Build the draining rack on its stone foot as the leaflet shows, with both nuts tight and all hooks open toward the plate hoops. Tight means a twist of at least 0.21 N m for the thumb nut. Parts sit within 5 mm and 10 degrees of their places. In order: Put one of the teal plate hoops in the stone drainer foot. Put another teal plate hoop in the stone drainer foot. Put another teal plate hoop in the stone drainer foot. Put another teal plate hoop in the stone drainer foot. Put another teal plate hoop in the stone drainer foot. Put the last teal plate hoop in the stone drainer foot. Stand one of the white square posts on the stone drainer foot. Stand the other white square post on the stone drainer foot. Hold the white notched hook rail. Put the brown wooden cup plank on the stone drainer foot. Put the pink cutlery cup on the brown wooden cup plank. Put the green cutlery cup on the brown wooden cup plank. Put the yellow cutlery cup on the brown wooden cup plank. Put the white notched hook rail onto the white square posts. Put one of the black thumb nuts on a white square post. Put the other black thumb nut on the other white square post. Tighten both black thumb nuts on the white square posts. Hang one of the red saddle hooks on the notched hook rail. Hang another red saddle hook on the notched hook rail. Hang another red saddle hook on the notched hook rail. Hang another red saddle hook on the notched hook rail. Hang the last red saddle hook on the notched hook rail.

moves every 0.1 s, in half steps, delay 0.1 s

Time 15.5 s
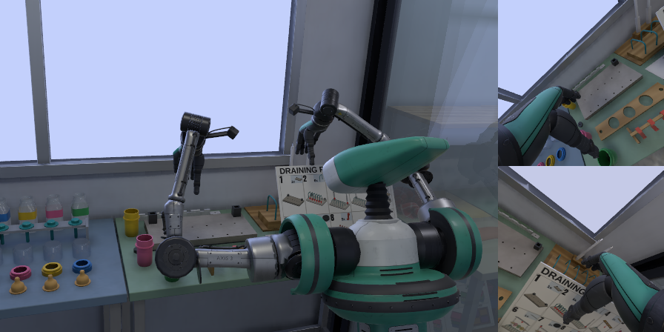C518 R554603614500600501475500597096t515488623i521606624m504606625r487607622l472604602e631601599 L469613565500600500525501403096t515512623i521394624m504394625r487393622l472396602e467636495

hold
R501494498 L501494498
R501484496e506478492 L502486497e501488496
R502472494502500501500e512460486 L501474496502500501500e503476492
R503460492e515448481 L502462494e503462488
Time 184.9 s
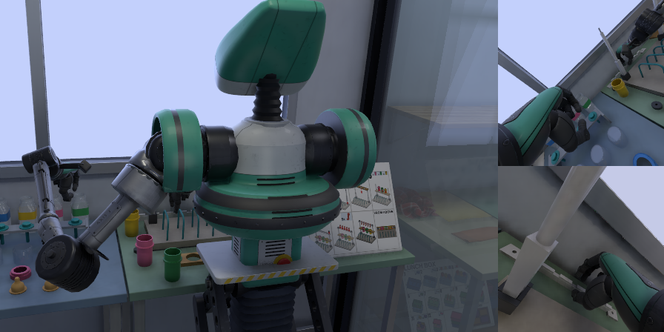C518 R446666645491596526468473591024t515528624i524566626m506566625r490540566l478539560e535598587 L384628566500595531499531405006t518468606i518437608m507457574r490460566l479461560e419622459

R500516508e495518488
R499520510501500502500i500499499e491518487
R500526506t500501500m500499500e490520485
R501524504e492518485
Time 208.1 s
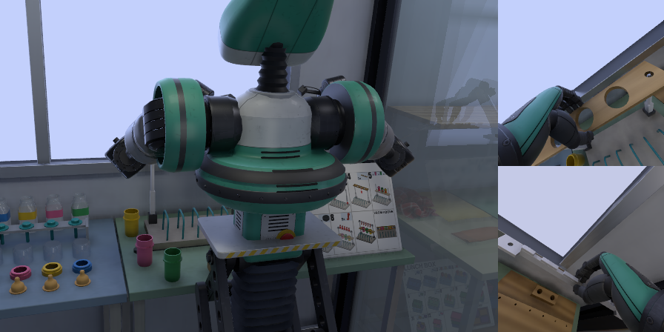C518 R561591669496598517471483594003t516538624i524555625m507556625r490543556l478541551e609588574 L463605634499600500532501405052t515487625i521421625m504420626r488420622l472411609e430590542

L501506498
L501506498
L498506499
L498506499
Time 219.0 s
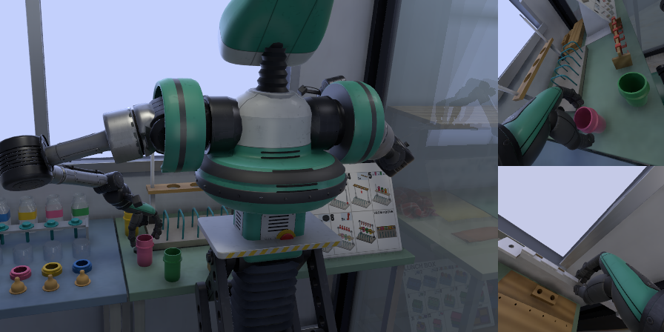C518 R561591669496598517471483594003t515538624i523555626m506556625r490543556l478541551e609588574 L433659563499600501435500424063t515492624i523414626m506414625r490460566l478461560e394576474

hold
hold
Lt500496500i501503500m500504500
Lt500495500i501504500m500505500
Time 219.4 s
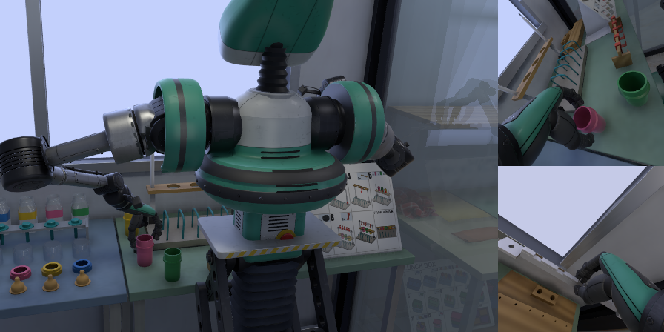C518 R561591669496598517471483594003t515538624i523555626m506556625r490543556l478541551e609588574 L433660563499600501435500424062t515492624i523414626m506415625r490460566l478461560e394576474

Lt500495500i500504500m500505500
Lt500496500i500505500m500505500
Lt500496500i500505500m500505500
Lt500496500i500505500m500505500
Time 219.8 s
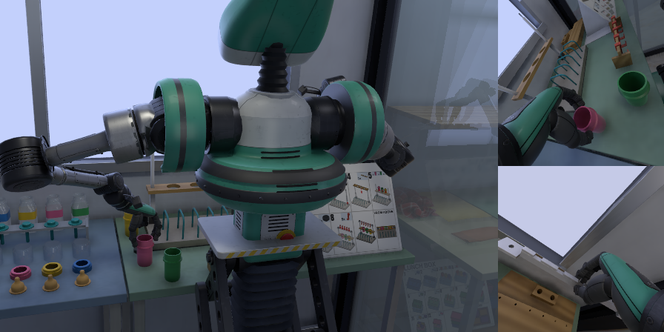C518 R561591669496598517471483594003t515538624i523555626m506556625r490543556l478541551e609588574 L433660563499600501435500424050t515486624i524420626m506421625r490460566l478461560e394576474

Lt500496500i500505500m500505500
Lt500496500i500505500m500505500
Ri498489495m500493497 Lt500496500i500506500m500505500
Lt500498500i500501500m500501500
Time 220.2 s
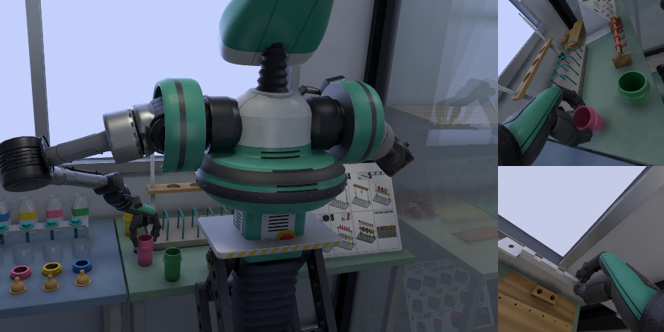C518 R561591669496598517471483594003t515538624i523555626m506556625r490543556l478541551e609588574 L433660563499600501435500424042t515483624i524425626m506427625r490460566l478461560e394576474

Lt501489499i499504499m500503499r500500498l501499499
Lt501481496i499508498m500507497r500500497l501500497
Lt502478495i499510498m500509497l501500497
Li499511498r500500497l501500497
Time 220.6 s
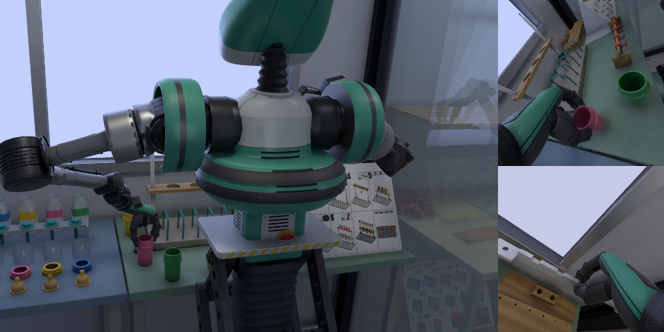C518 R561591669496598517471483594003t514537624i524554625m506556625r490543556l478541551e609588574 L433660563499600501435500424039t515481624i524426625m506427625r491460564l479461558e394576474

Lt502478495i499513498m499511497r499500497
Ll500500498
Li498513497r500500497l500500498
hold
L501494498r500499497l500499498
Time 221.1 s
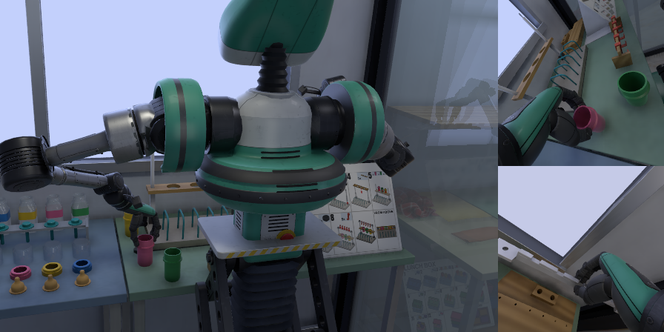C518 R561591669496598517471483594003t514537624i524554625m506556625r490543556l478541551e609588574 L433660563499600501435500424038t515481624i524427626m506428625r490460560l479461554e394576474

Rt503520492 L501488498
L498478499
L498468499r500499498l500499499
L500460500
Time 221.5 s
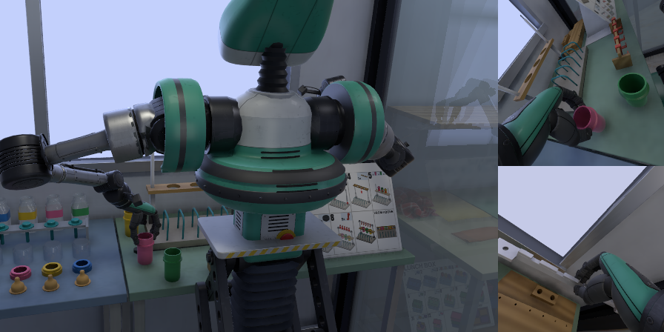C518 R561591669496598517471483594003t514537624i524554625m506556625r490543556l478541551e609588574 L433657563499600501435500424038t515481624i524427625m506428625r490459558l479460552e394573473

L500460500498500499500
L500468500t501478495r499498499l500499499
L500480500
L500490500
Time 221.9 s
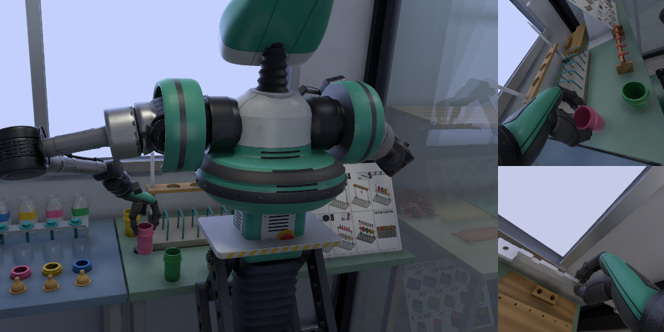C518 R561591669496598517471483594003t514537624i524554625m506556625r490543556l478541551e609588574 L433649563499600501435500424038t515481624i524427625m506428625r490457556l478458551e393570472

hold
hold
Rt504520492 L500488500500496500500
L501474502500490500500
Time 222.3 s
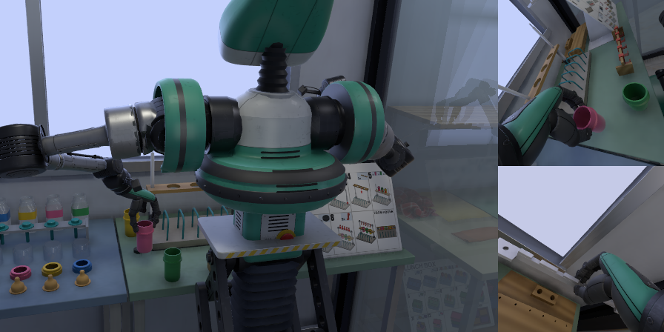C518 R561591669496598517471483594003t514537624i524554625m506556625r490543556l478541551e609588574 L433648563500600500435500424038t515481624i524427625m506428625r490457556l478458551e393569472

L502454515499480502500
L506438531499472502500
L511430553500464500500
L514430572500460500500
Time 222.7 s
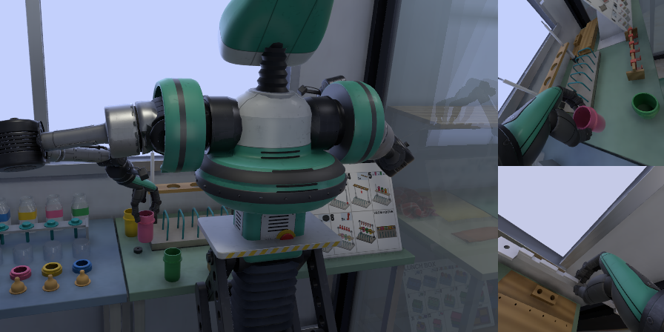C518 R561591669496598517471483594003t515537624i524554625m506556625r490543556l478541551e609588574 L434638568499600500448499414038t515481624i524427625m506428625r489457556l478458551e392568474

L514434587500458500500e509564560
L516436593500458500500
L518438596500458500500
L518442596500458500500
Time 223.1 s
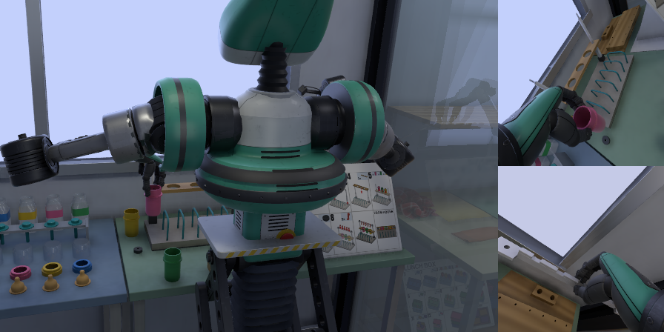C518 R561591669496598517471483594003t515537624i524554625m506556625r490543556l478541551e609588574 L437624587499600500476500403038t515481624i524427625m506428625r489457556l478458551e395582490

L520444596500458500500
L522450597499458502500
L521464599501460502500
L521482599502462501500
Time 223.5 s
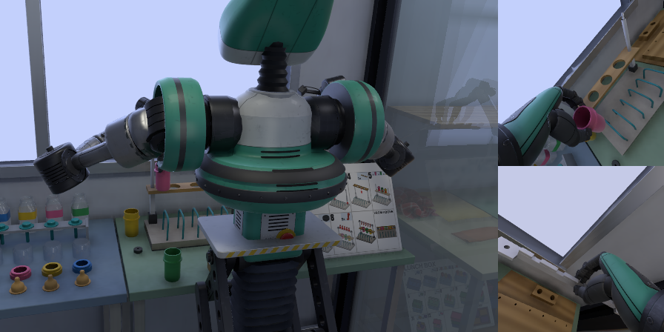C518 R561591669496598517471483594003t515537624i524554625m506556625r490543556l478541551e609588574 L440614605500600499504499400038t515481624i524427625m506428625r489457556l478458551e402589508

L520502588500466500500
L516518573499472502500
L510528546499482502500
L506530524502490501500
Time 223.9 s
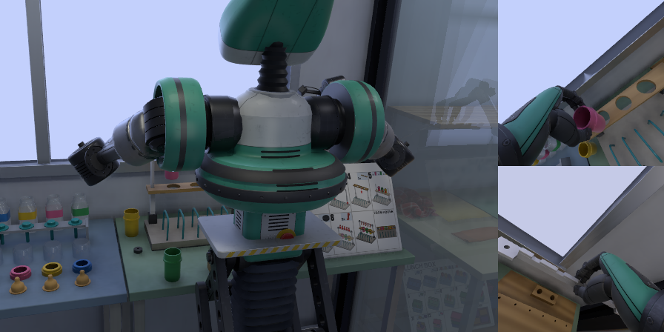C518 R561591669496598517471483594003t515537624i524554625m506556625r490543556l478541551e609588574 L443612624500600499528499404038t515481624i524427625m506428625r489457556l478458551e413590528

L502526509
Rt504520492i498491496m499492495 L499518502
L500508500500500500500
hold
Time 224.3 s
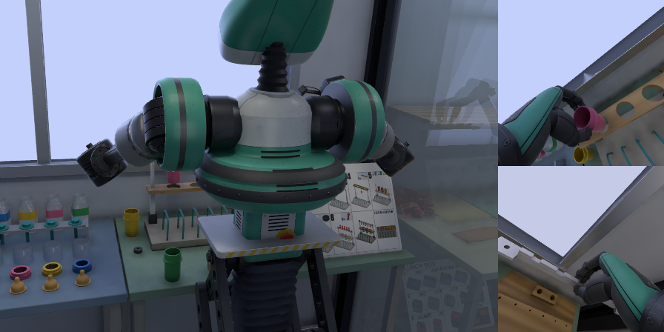C518 R561591669496598517471483594003t515537624i524554625m506556624r490543556l478541551e609588574 L444618627499600500533500406038t515481624i524427625m506428625r489457556l478458551e416592529

hold
Ri498490496m500493497 L501500498
hold
hold
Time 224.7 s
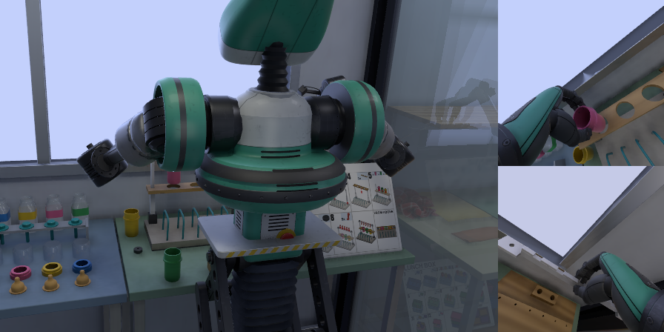C518 R561591669496598517471483594003t516537624i524555625m506555624r490543556l478541551e609588574 L444618627499600500533500406038t515481624i524427625m506428625r489457556l478458551e416592529

hold
hold
hold
L502504499
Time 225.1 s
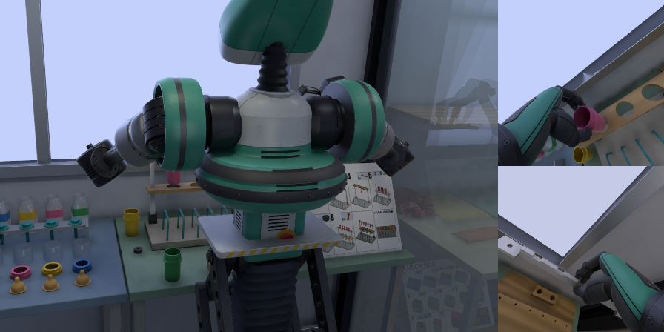C518 R561591669496598517471483594003t516537624i524555625m507556624r490543556l478541551e609588574 L444618627499600500533500406038t515481624i524427625m506428625r489457556l478458551e416592529

L503508497501500502500
L502512499
L500512500
L498510499502500501500
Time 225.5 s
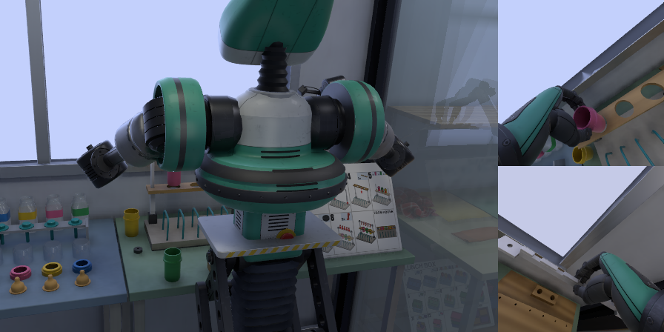C518 R561591669496598517471483594003t516537624i524555625m507556624r490543556l478541551e609588574 L444620627498600500533501405038t515481624i524427625m506428625r489457556l478458551e416593529

L496510501
L498510499
L500512500
L501510498
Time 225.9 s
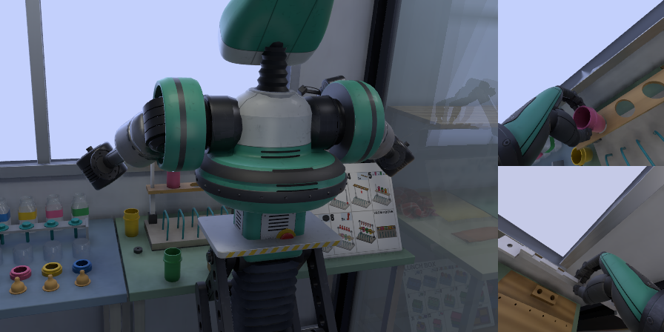C518 R561591669496598517471483594003t516537624i524555625m507556624r490543556l478541551e609588574 L444622627498600501533502405038t515481624i524427625m506428625r489457556l478458551e416594528

L501508498
hold
L500502500
hold
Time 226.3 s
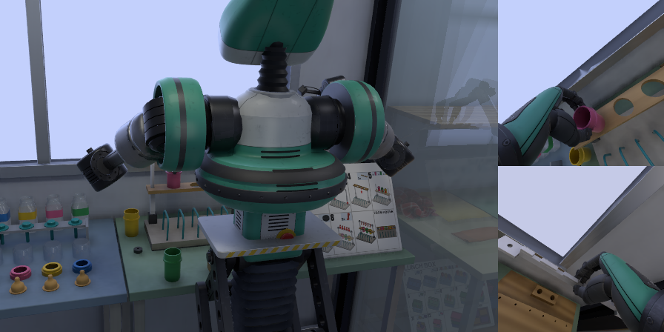C518 R561591669496598517471483594003t516537624i524555625m507556624r490543556l478541551e609588574 L444624627498600501533502405038t515481624i524427625m506428625r489457556l478458551e417594528

hold
L500504500
L501510498
L501522498
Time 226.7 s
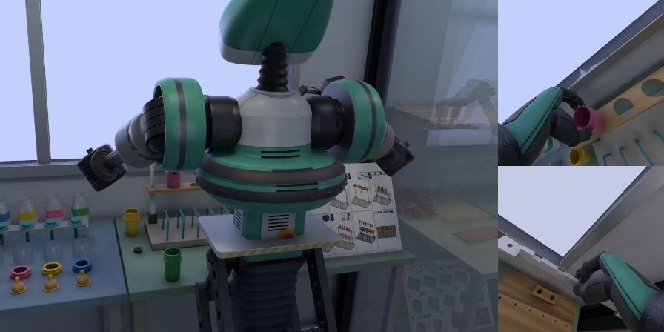C518 R561591669496598517471483594003t516537624i524555625m507556624r490543556l478541551e609588574 L444625627498600501533502405038t515481624i524427625m506428625r489457556l478458551e417595527

L500530500
L500536500e499506496
L501536498
L498530499
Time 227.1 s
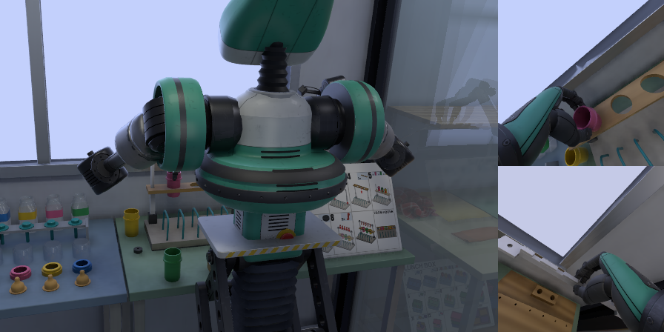C518 R561591669496598517471483594003t516537624i524555625m507556624r490543556l478541551e609588574 L444632627498600501532502405038t515481624i524427625m506428625r489457556l478458551e417596526

L500524500
L501516498
L501510498
L500504500
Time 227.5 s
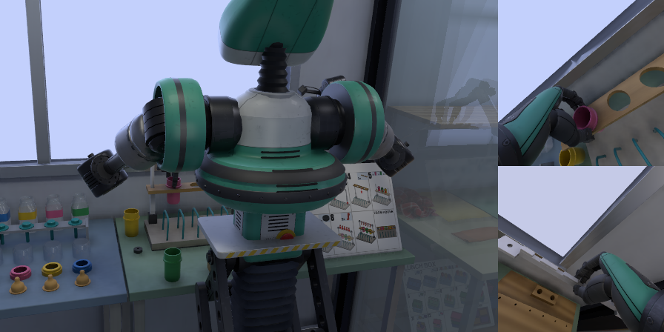C518 R561591669496598517471483594003t516537624i524555625m507556624r490543556l478541551e609588574 L444636627498600501533502405038t515481624i524427625m506428625r489457556l478458551e417598526

hold
Rt504521492m499494497
hold
Lt500483496i499509498m501507498
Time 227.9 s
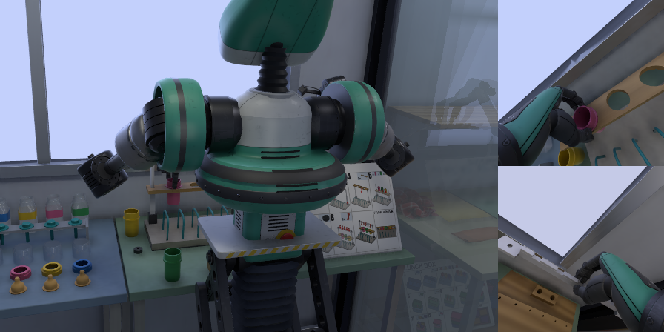C518 R561591669496598517471483594003t516537624i524555625m507556624r490543556l478541551e609588574 L444637627498600501533502405038t515481624i524427625m506428625r489457556l478458551e418598526

Lt500494499i500503499m500503499
Lt500501500i500499500m500499500
Li500498500
Lt501501500i500498500m500498500
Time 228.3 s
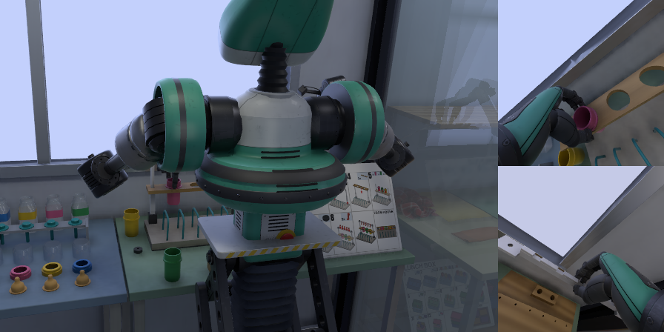C518 R561591669496598517471483594003t516538624i524555625m506556624r490543556l478541551e609588574 L444637627498600501533502405042t514483624i524425625m506427625r489457556l478458551e418598526

Lt500502500i500498500m500498500
Lt500505500i500495500m500494500r500501501l500501501
Lt500510500i500490500m500489500r500501502
Lm500490500r500502506l501502505
Lt501505500r500501504l501501503
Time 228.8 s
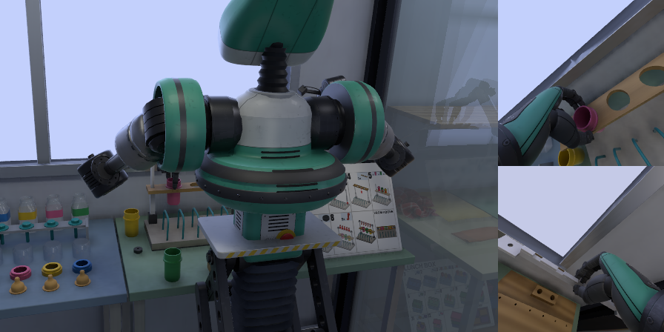C518 R561591669496598517471483594003t516538624i524555625m506556624r490543556l478541551e609588574 L444637627498600501533502405054t514488625i524419625m506420625r490458557l478459552e418598526

Lr500501507l501501505
Ll501501504
Lr500501503l501501504
Lr500500502l500500502
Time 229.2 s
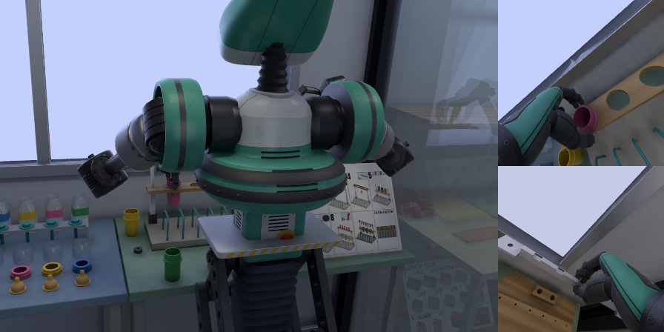C518 R561591669496598517471483594003t516538624i524555625m506556624r490543556l478541551e609588574 L444637627498600501533502405064t515493624i524414625m506414625r490459565l479461558e418598526

Ll500500501
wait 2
L501490498
L501480498
L500464492500504500500
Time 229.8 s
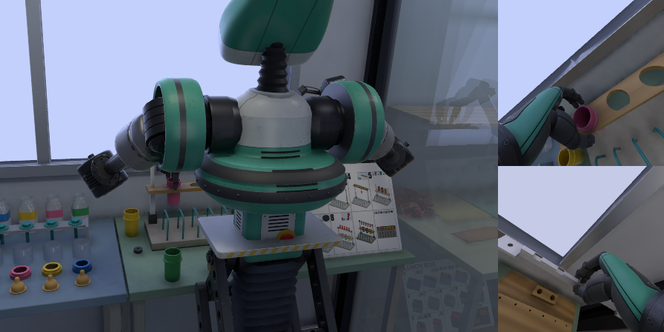C518 R561591669496598517471483594003t516538624i524555625m506556624r490543556l478541551e609588574 L444636627498600501533502405064t515493625i524414625m506414625r490459566l478461560e417597526

L501452482500512500500t500502500i500498500m500498500
L504442464500524500500
L506440446500536500500t500501500i500498500
L507450427500546500500
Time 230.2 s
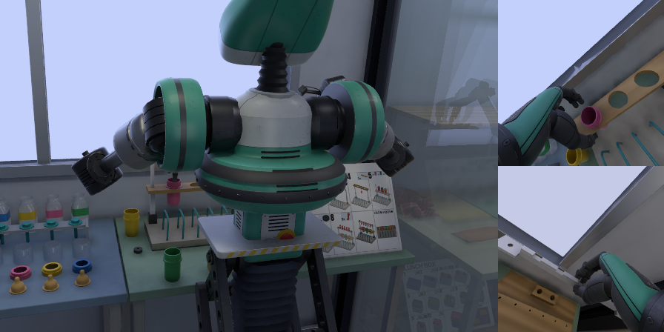C518 R561591669496598517471483594003t516538624i524555625m506556624r490543556l478541551e609588574 L445625622498600502521502402067t515495625i524412625m506412625r490459566l478461560e411594521

L508464415498552499500
Rt502521492i497489496m500494498 L512486410498556499500e449472428
L512506408498558499500
L513524406498558499500
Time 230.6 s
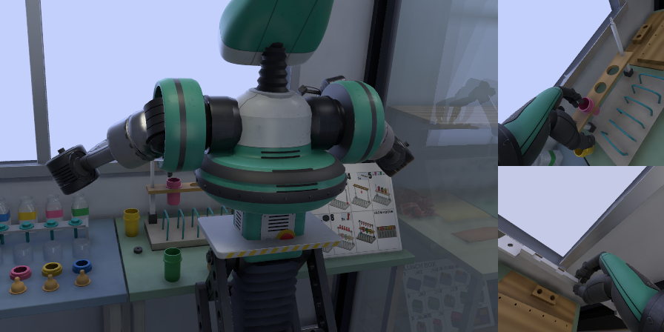C518 R561591669496598517471483594003t516538624i524555625m506556624r490543556l478541551e609588574 L447619607498600502488501401068t515495625i524412625m506412625r490459566l479461560e403590510

L511534406498556499500
L511538406498556499500
L513538406499556498500
L513538406499558498500
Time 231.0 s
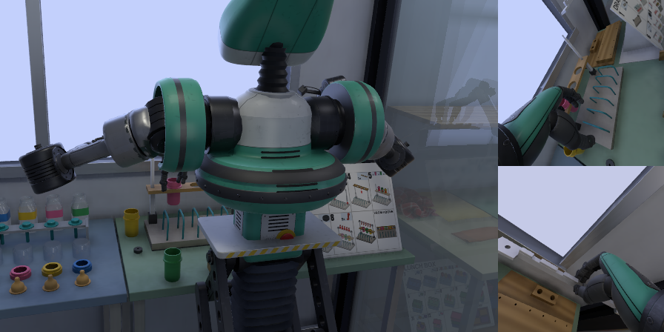C518 R561591669496598517471483594003t515538624i524555625m507557625r490543556l478541551e609588574 L450627584498600502445500417068t515495625i524412625m506412625r490459566l479461560e395582490

L513538404498558499500
L513538404498556499500
L513538406498556499500
L510540408500556500500
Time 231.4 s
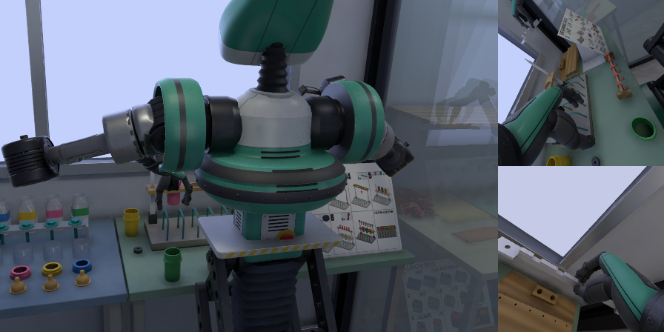C518 R561591669496598517471483594003t515538624i524555625m507557625r490543556l478541551e609588574 L454634564499600502416500446068t515495625i524412625m506412625r490459566l479461560e393575479

Rt504520492m499492497 L511540412500552500500
L509542428498542499500
L508544446498532499500
L504544470498520499500
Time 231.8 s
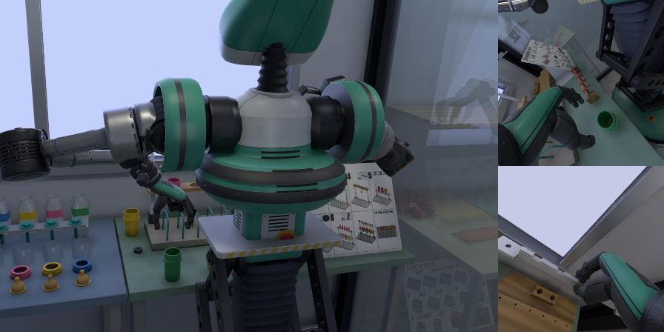C518 R561591669496598517471483594003t516538624i524555625m507556625r490543556l478541551e609588574 L456643548499600502402499478068t515495625i524412625m506412625r490459566l479461560e393573475

L502540486
L499530496
L501520498
hold
